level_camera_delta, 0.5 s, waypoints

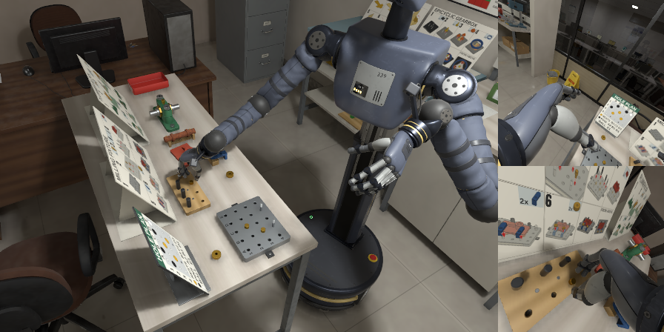R -187 932 949, 0 100 0, -88 1 48, 29, tips 14 25 124, 24 69 126, 6 68 125, -10 40 66, -21 39 60. L 261 558 612, -82 56 13, 16 1 99, 96, tips 15 12 123, 21 -106 124, 4 -106 125, -13 -107 122, -28 -104 102. Camera 995, 2 68 73, 100 -3 0

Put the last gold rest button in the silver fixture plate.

R496526504500503500501t500499500i500501500m500501500r500500499l500500500 L500500500500500500500
